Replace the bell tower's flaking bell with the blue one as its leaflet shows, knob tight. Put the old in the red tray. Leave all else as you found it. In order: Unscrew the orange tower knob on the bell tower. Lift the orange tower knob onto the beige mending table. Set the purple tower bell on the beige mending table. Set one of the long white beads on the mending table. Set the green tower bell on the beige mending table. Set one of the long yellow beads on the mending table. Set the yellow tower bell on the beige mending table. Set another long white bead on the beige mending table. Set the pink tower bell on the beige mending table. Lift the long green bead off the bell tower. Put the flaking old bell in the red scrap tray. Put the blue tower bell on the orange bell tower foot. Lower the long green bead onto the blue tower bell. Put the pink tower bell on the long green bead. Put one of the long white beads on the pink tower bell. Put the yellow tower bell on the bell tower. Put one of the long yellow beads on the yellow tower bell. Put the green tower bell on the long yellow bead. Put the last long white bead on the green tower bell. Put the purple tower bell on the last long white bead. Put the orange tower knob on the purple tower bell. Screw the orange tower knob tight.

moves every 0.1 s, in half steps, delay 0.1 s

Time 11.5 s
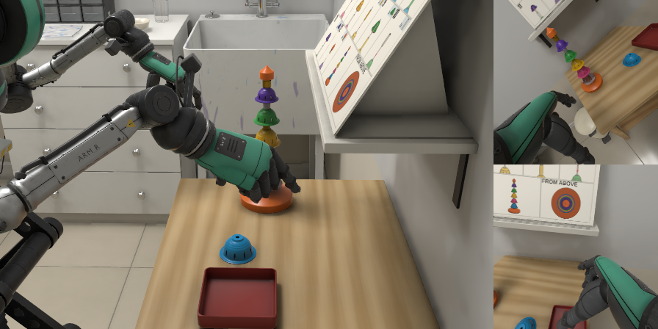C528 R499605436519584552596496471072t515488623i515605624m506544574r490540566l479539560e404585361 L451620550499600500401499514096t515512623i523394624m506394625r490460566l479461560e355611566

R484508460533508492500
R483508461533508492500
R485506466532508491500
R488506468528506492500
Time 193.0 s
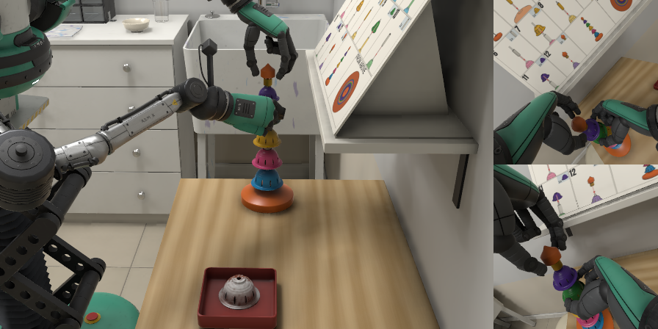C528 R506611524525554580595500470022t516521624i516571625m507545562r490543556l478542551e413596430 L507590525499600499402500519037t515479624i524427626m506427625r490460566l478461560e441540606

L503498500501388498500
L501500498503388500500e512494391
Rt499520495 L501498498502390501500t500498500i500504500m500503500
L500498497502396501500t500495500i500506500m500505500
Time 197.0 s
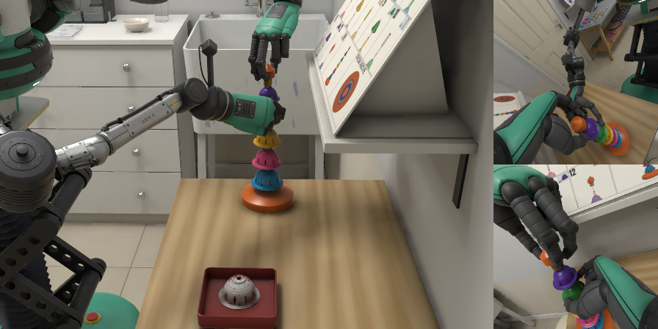C528 R506611524525554580595499470022t516521624i516571625m507545562r490543556l478542551e413596430 L507590525500600500549500587037t516480624i525427625m506428625r490459559l478460554e443549565

Ll500500503
L503500500i500501500r500499503l500500502e495496493
L507500498500494500500i500501500r500500502l500500502e507518535
L504502498500484500500e520544584
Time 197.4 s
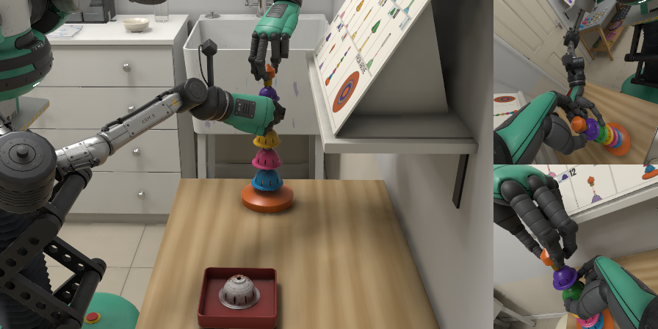C528 R506612524525554580595499470022t516521624i516571625m507545562r490543556l478542551e413597430 L507590525500600499549501587037t515479624i524427625m506428625r490459565l478461558e443548564

L497504503500482500500
L499500504498480499500
L500502500499480502500
L501500498499480502500
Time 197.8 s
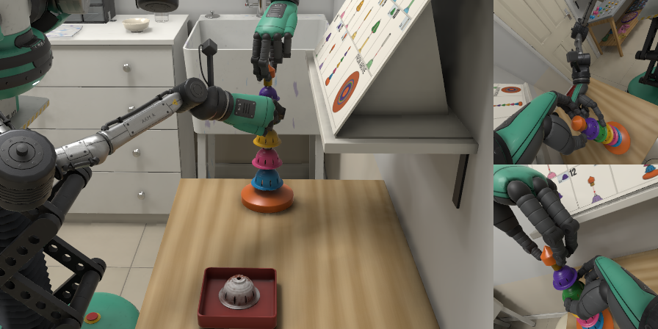C528 R506611524525554580595499470022t516521624i516571625m507545562r490543556l478542551e413596430 L507590526501600500536500593037t515479624i524427626m506428625r490460566l478461559e446556580

L501500498500482500500
L502500501500482500500
L502502501499480502500
L500500500499480502500
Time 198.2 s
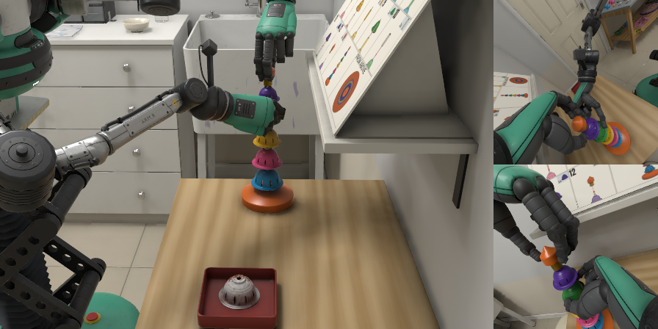C528 R506611524525554580595499470022t516521624i516571625m507545562r490543556l478542551e413596430 L507590525500600500522500597037t515479624i524427626m506428625r490460566l478461559e446559586

L500500500498482499500
L501502498500462500500
L503502500500424500500e487518576
L502500501500400500500
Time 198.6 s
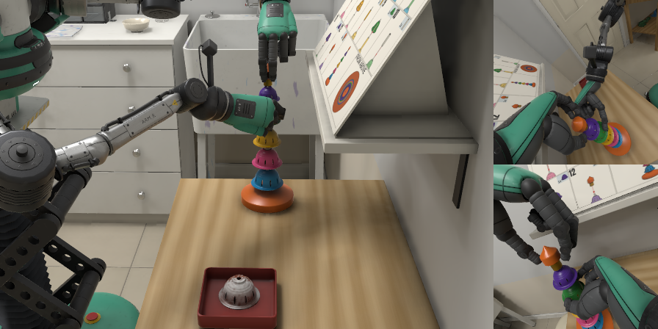C528 R506611524525554580595499470022t516521624i516571625m507545562r490543556l478542551e413596430 L507590525500600501496499600037t515479624i524427626m506428625r490460566l478461559e445563593

L499500502497394500500
L500500500497394500500
L501502498497394500500
L501500498498394499500
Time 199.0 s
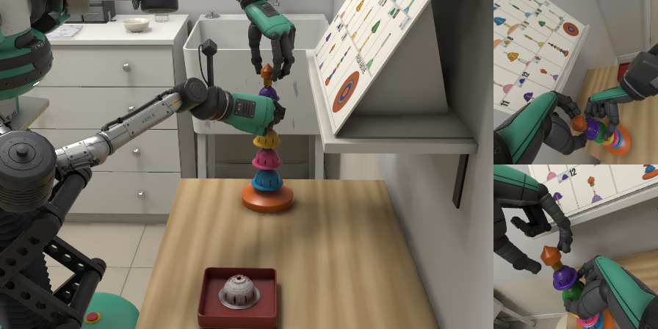C528 R506611524525554580595499470022t516521624i516571625m507545562r490543556l478542551e413596430 L507590526500600500426500567037t515479624i524427626m506428625r490460566l478461559e442564607

L503500497500392500500e514474459
L501500498500390500500
L501498498500388500500e517468422
L501500498502388501500
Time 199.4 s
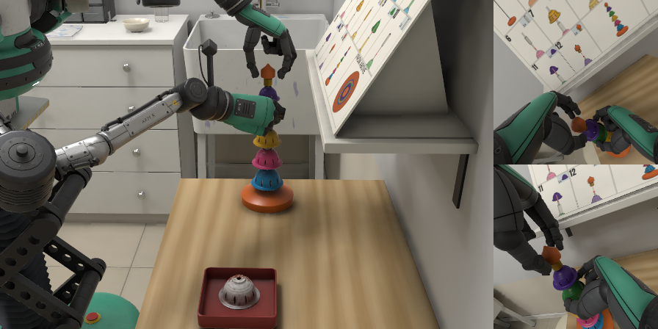C528 R506611524525554580595499470022t516521624i516571625m507545562r490543556l478542551e413596430 L507590525500600499400500492037t515479624i524427626m506428625r490460566l478461559e444559601

L501500498502388501500e509460392
L498502499502392501500t500495500i500505500m500504500e501446389
L500498500502398501500i500506500m500505500e488442389
L500496500502408501500t500495500i500506500m500505500
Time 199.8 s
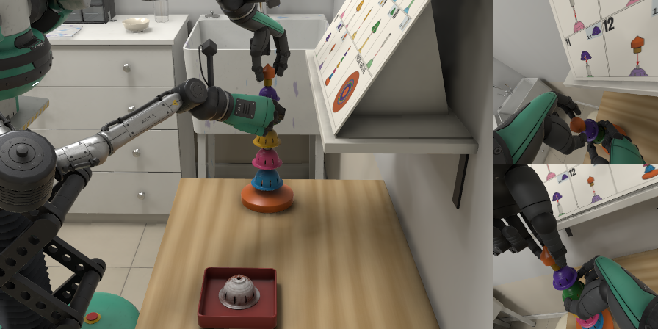C528 R506612524525554580595499470022t516521624i516571625m507545562r490543556l478542551e413596430 L507591525500600499438500422032t515477624i524430626m506430625r490460566l478461559e446551580

L500494500500434500500t500496500i500506500m500505500
L498500499502462501500t500496500i500506500m500505500e482496447
L500500500500484500500t500496500i500501500m500500499
L500500500500496500500t501491498i499505498m500504498
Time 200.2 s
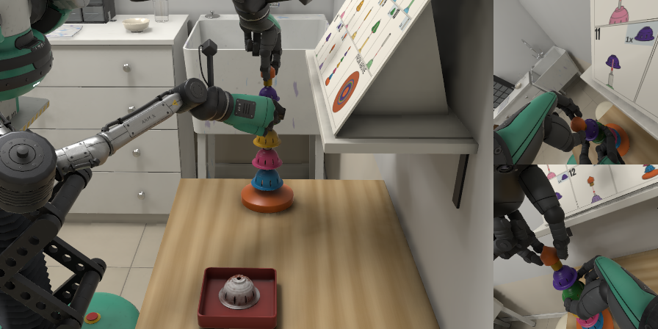C528 R506612524525554580595499470022t516521624i516571625m507545562r490543556l478542551e413596430 L507590525500600500476500403024t515474625i524435626m506433626r490460566l478461559e442547562

Rt497520495 Lt502481494i498510496m500510496r500500497l501500498
L500502500500504500500t503472489i497515494m499515494
L500502500500532500500i498515495l501500497
L502502501502566501500i498515495r500500497
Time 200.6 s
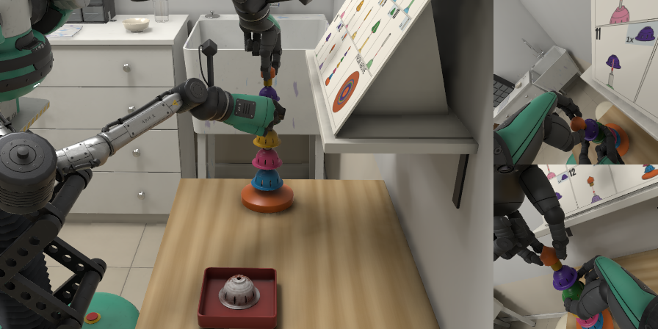C528 R506611524525554580595499470022t516521624i516571625m507545562r490543556l478542551e413597430 L507590525501600500473500404021t515471624i524436625m506434625r491460563l479461557e442547562

L502504501502586501500i498516495l500500498
L503504503500598500500r500500497l500500498e508484607
L503506503499606502500
L503506503500610503500i497514495r499500497l500499498
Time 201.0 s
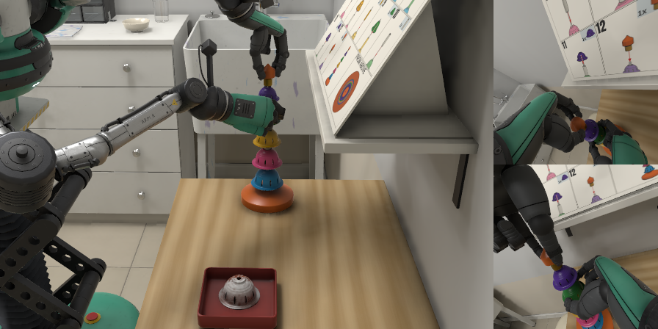C528 R506611524525554580595499470022t516521624i516571625m507545562r490543556l478542551e413596430 L507590525500600500419500442021t516472624i524437625m505435625r491460560l479461555e445544582

L503506503502610501500
L503506503500610500500m500512495r500499498l500499498
L503506503500610500500
L503506503500606500500
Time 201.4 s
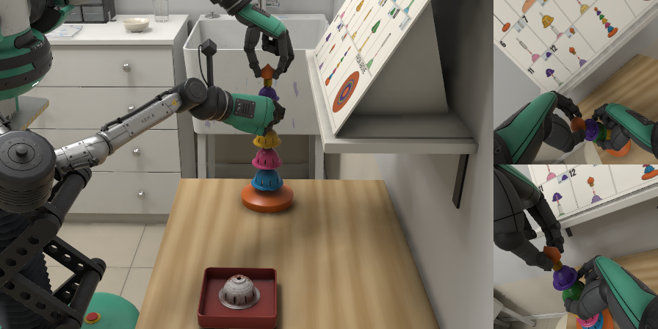C528 R506611524525554580595499470022t516521624i516571625m507545562r490543556l478542551e413596430 L507590525500600501402500521021t516472624i523436625m505435625r490459558l478459553e443547603

L505506504499602502500t501473490r500499499l500499499
L506504502499600502500
L506504502500600500500
L506504502500602500500t500473490r499499499e517520453
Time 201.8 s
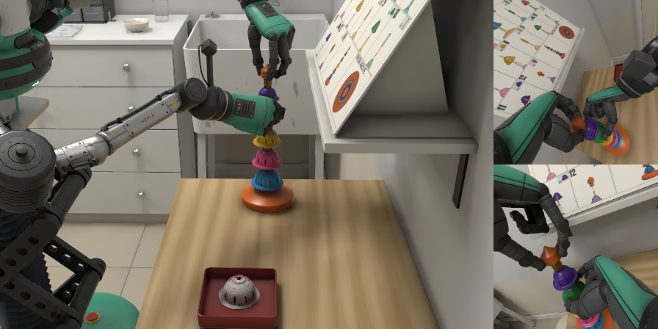C528 R506611524525554580595499470022t516521624i516571625m507545562r490543556l478542551e413596430 L507590525500600501445499583021t516472624i523436625m505435625r490458557l478459552e442554609

L507504501499602502500
L506504500499590502500
L506504500500572500500e515484415
L506504500500562500500
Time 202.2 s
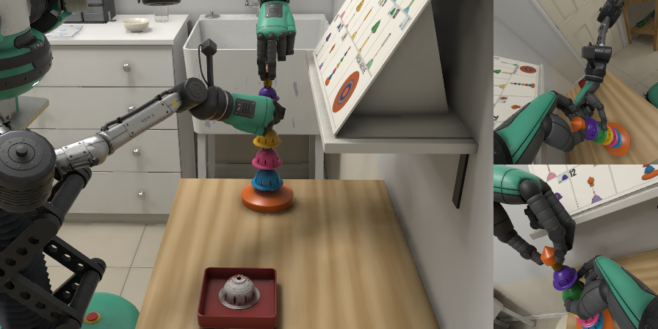C528 R506611524525554580595499470022t516521624i516571625m507545562r490543556l478542551e413596430 L507590525500600500511500599021t516472624i523436625m505435625r490458556l478458551e445557596

L506502500502556501500t499481494i499511497m501509497
L504502498502540501500t500494499i500503499m500503499
L504502498500524500500t500501500i499500500m499500500
L501502498500516500500t499501500i499499500m499499500e479474402
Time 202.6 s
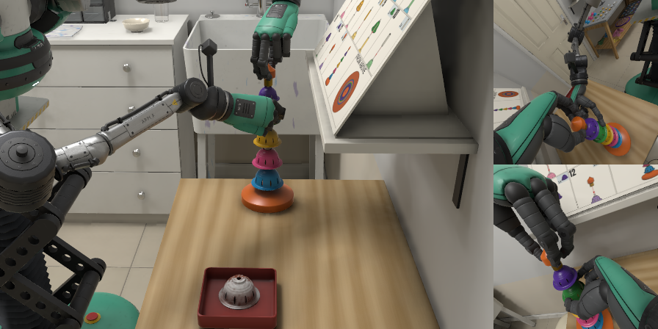C528 R506611524525554580595499470022t516521624i516571625m507545562r490543556l478542551e413596430 L507590525500600499545500589023t518473624i524435625m505435625r490458556l478458551e446552577

L498502499t498502500i499499500m500498500
Lt499502500i500499500m500497500
Lt499505500i500494500m500494500r500501502l500501501
Lt498505500m501495500r500501504
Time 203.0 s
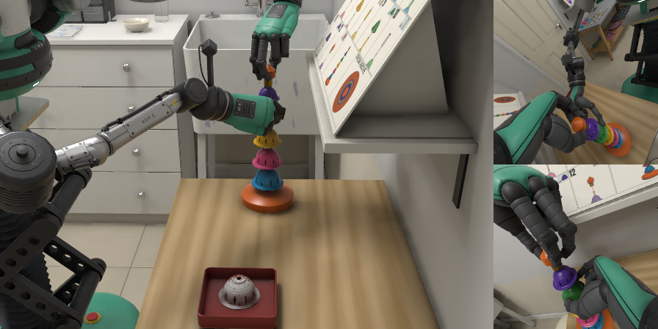C528 R506611524525554580595499470022t516521624i516571625m507545562r490543556l478542551e413596430 L507590525500600499550500587028t517476624i523433626m505432625r490458556l478458551e443548564

Lt498504500l501502505
Lt499501500r500501506l500500504
Ll500501503
Lt500499500r500501505l500500502
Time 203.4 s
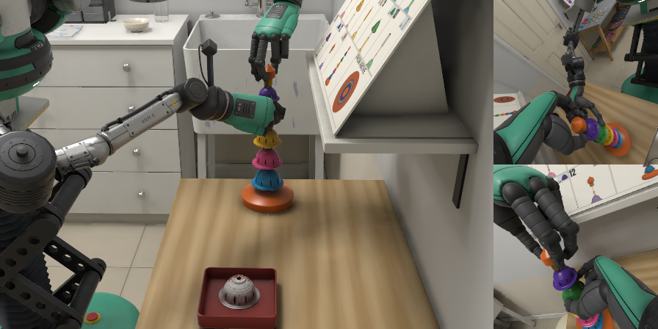C528 R506611524525554580595499470022t516521624i516571625m507545562r490543556l478542551e413596430 L507590525500600500550500587037t515480624i523428626m506428625r490459562l478460556e443548563

L504500501500496500500r500500502e506506521
L506500500500488500500r500500502l501500502e519520572
L502502501500482500500
L497502503500480500500
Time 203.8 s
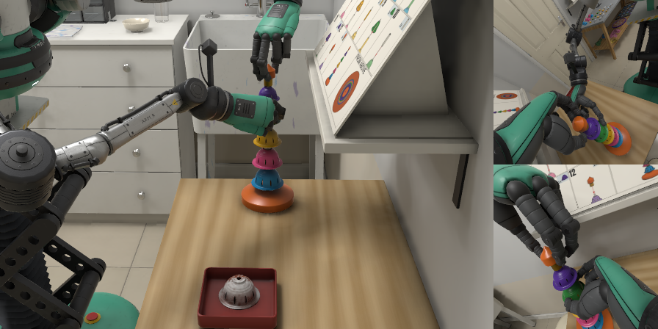C528 R506611524525554580595499470022t516521624i516571625m507545562r490543556l478542551e413596430 L507590525500600500545500590036t515479624i523428626m506428625r490460566l478460558e445550570

L500500500500480500500l500500501
L501500498499480502500
L501500498497478500500
L502500501498478499500e500502545
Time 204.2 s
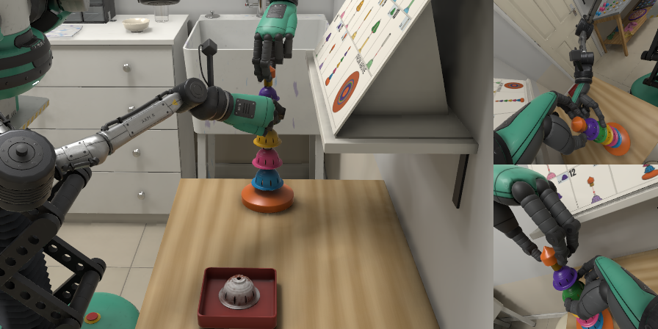C528 R506611524525554580595499470022t516521624i516571625m507545562r490543556l478542551e413596430 L507590525500600500530500595036t515479624i523428626m506428625r490460566l478460559e446554584

L502500501500480500500
L502500501499480502500
L501500498499476502500
L503500500500448500500
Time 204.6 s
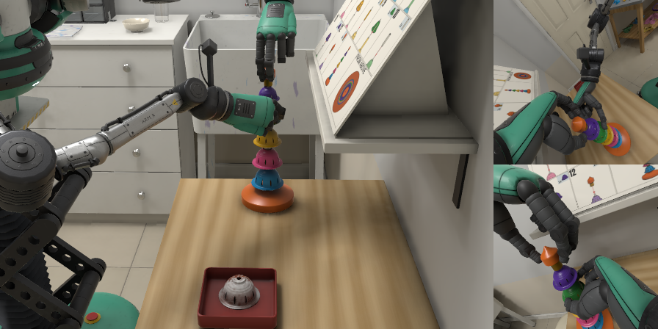C528 R506611524525554580595499470022t516521624i516571625m507545562r490543556l478542551e413596430 L507590525500600500514500599036t515479624i523428626m506428625r490460566l478460559e446555592

L502500501500414500500
L500502503498400499500
L500500500498402499500e480468557
L501500498498404499500
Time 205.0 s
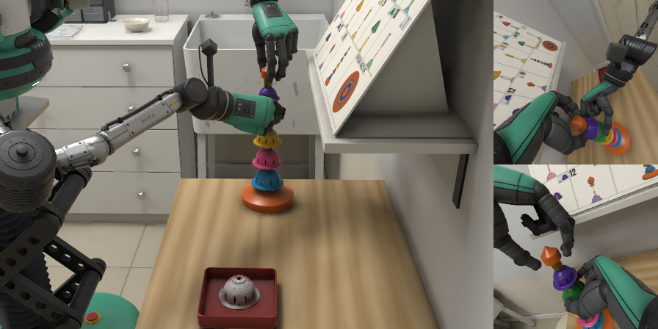C528 R506611524525554580595499470022t516521624i516571625m507545562r490543556l478542551e413596430 L507590526500600501454499589036t515479624i523428626m506428625r490460566l478460559e443555606

L501500498498404499500e493452505
L501500498497402500500
L501500498497396500500e507456458
L501500498500390500500
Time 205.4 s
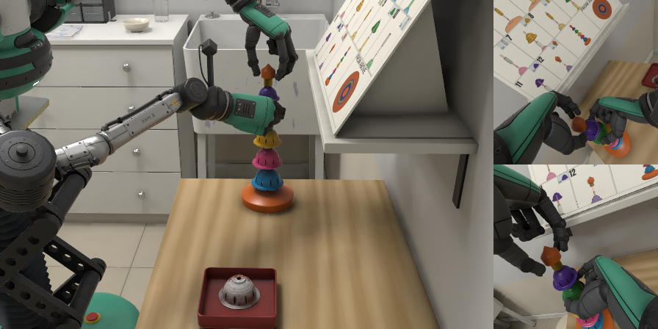C528 R506611524525554580595499470022t516521624i516571625m507545562r490543556l478542551e413596430 L507590525500600499406500535036t515479624i523428626m506428625r490460566l478460559e441545609

L501498498503388500500
L501500498502388501500e514486401
L501500498500388500500
L501498498502390501500t500496500i500505500m500503500
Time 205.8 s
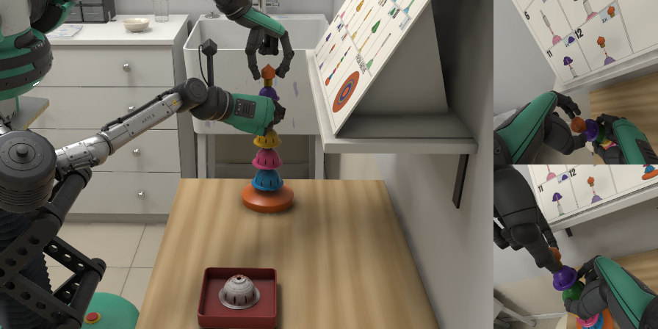C528 R506611524525554580595499470022t516521624i516571625m507545562r490543556l478542551e413596430 L507590525500600499411500454036t515479624i523428626m506428625r490460566l478460559e444540592

L500500497502398501500t500495500i500506500m500504500e496514383
L498502496502406501500t500495500i500506500m500504500
L497500497502430501500t500496500i500506500m500504500
L496502499500460503500t500496500i500506500m500504500
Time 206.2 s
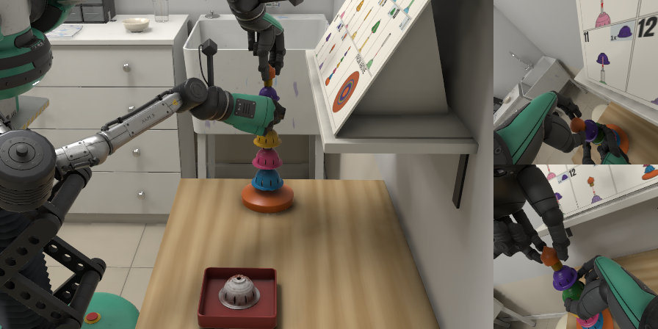C528 R506611524525554580595499470022t516521624i516571625m507545562r490543556l478542551e413596430 L508590525501600500465500406026t515474624i523434626m506432625r490460566l478460559e443543568

L497500500499482502500t500496500i500501500m501500500
Lt500492498i499505498m500503499r500500499
L498502499t501482494i498510496m500508496r500500497l501500498
L500502500502504501500t502473490i497516495m499514495
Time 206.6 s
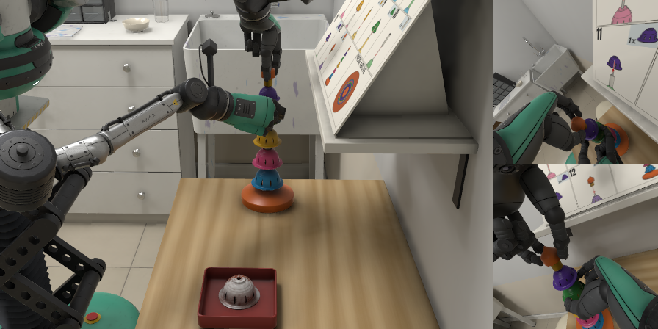C528 R506611524525554580595499470022t516521624i516571625m507545562r490543556l478542551e413596430 L507590525500600499478499403024t515472624i524435626m506432625r490460566l478460559e441545560

L500502500502530501500r500500497l501499497
L500502500502564501500t503474490i498516495r500500497e516476583
L500504503500584500500t502480493i499513496m500510496l501500498
L500504503499598502500t501481494i499512496m500509497r500500497l500500498
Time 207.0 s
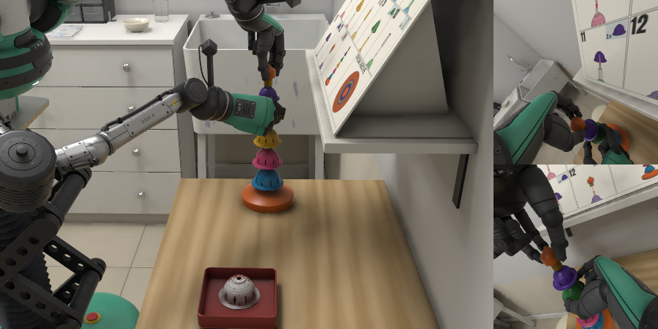C528 R506611524525554580595499470022t516521624i516571625m507545562r490543556l478542551e413596430 L507590525500600500448501414021t516471624i524436626m506434625r490460562l479460556e443542569

L502506501500606503500t501478493i498513496m500510497l500500498e499488613
L503506503502610501500t501474491i497514495m500511496r500499497l500500498
L502506504502612501500t502472490i497514495m500512495r500499497l500499498
L502506504500612500500l500499498e485520593
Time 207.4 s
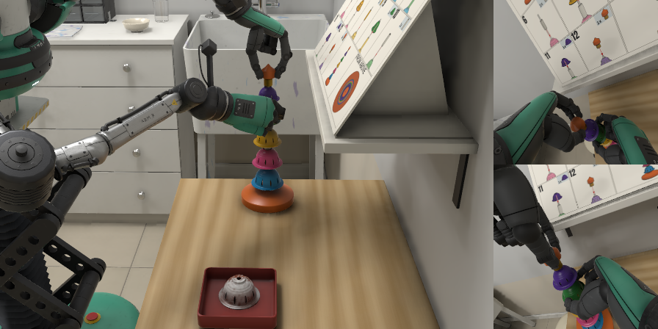C528 R506611524525554580595499470022t516521624i516571625m507545562r490543556l478542551e413596430 L507590525500600500403500477021t516472624i524437625m506435625r490460559l479460553e444539592

L503506503499608502500r500499498l500499498
L503506503499604502500r500499499
L503506503500600500500
L504506501500596500500t501473490r499498499
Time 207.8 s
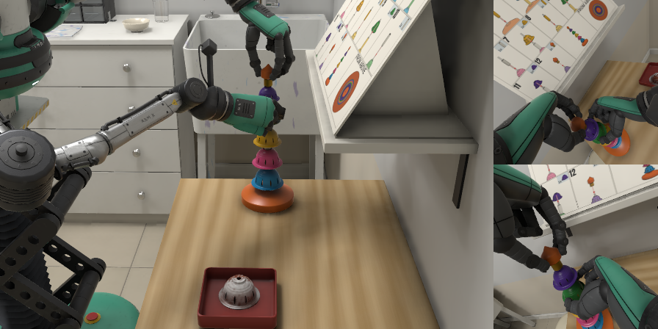C528 R506611524525554580595499470022t516521624i516571625m507545562r490543556l478542551e413596430 L507590525500600500416499554021t516472624i524437625m506435625r490459556l478458551e441545608

L506504502500596500500e509536489
L506504502500600500500
L506504502499602502500
L506504500499594502500
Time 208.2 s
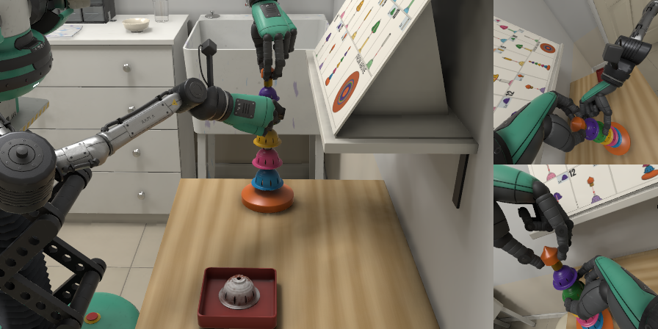C528 R506611524525554580595499470022t516521624i516571625m507545562r490543556l478542551e413597430 L507590525500600501474499597021t517472624i524437625m506435625r490457556l478458551e443553606

L506504500500578500500
L506504500500566500500
L506504500500560500500t500476492i497513496m500509497
L504502498502546501500t499490498i499505499m500504499
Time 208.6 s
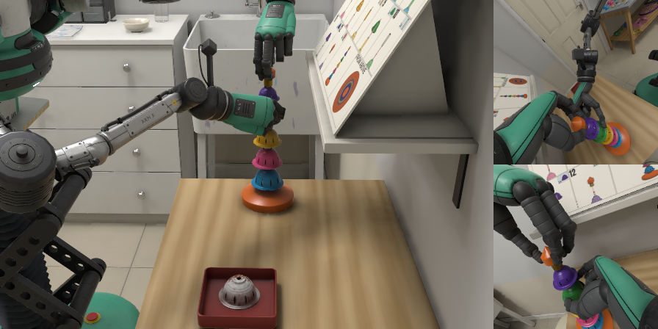C528 R506611524525554580595499470022t516521624i516571625m507545562r490543556l478542551e413597430 L507590525501600500530500595021t517472624i524436625m506435625r489457556l478458551e446555589

L504502498502530501500t500501500i500501500m500499500e487470390
L501502498500518500500t499501500i500499500e480474404
L498502499500508500500t498502500m500498500
Lt499502500i500499500m500498500
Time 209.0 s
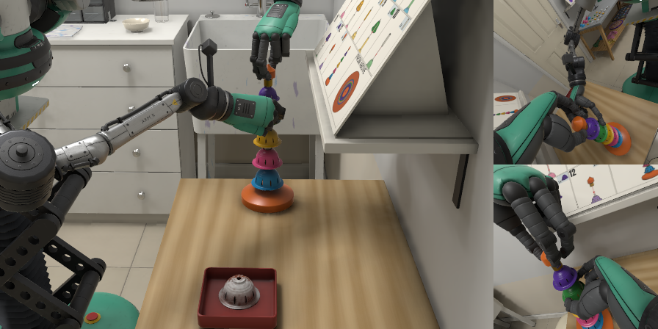C528 R506611524525554580595499470022t516521624i516571625m507545562r490543556l478542551e413596430 L507590525500600499549500587025t518474624i525434626m506434625r489457556l478458551e444549567

Lt499503500i500495500m500495500
Lt498505499i500493499m500495500r500501502l500501501
Lr500502506l501502505
Lt498502500i499497500r500501504l500501504
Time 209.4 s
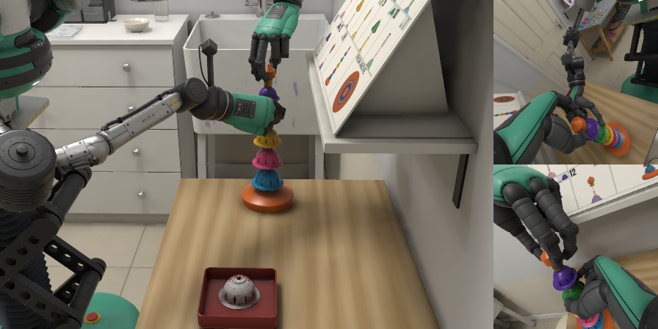C528 R506611524525554580595499470022t516521624i516571625m507545562r490543556l478542551e413596430 L507590525500600500550500587034t517478624i524429625m506429625r490458557l478459552e444549566

L502500501r501503504l501502504
Lr500501505l501502503
Ll501501503
hold
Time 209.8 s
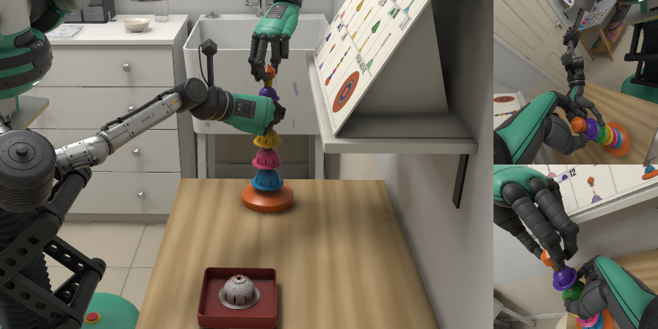C528 R506611524525554580595499470022t516521624i516571625m507545562r490543556l478542551e413596430 L507590525500600500550500587037t515480624i524427626m506428625r490460563l479462557e444549566

L506500500500492500500r500500502e510510543
L506500500500482500500l500500501
L500502503500476500500
L499500502500476500500
